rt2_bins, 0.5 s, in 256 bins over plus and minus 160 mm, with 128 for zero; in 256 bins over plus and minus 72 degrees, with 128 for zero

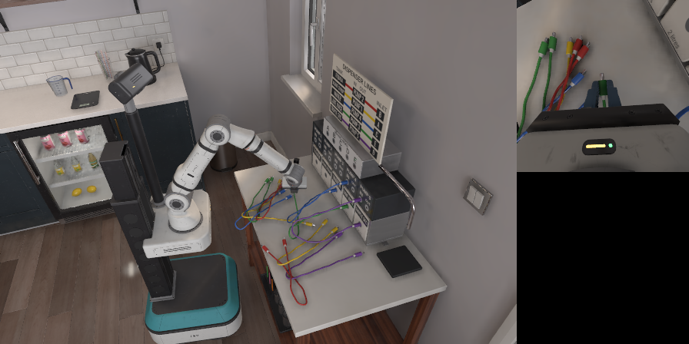R 590 44 833, 10 51 -85, 98 -20 -1, 14. Base. Camera 334 -1244 1997, 6 78 -63, 99 -12 -6

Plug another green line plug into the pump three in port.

0 64 99 184 127 128 111 255 128 128 128
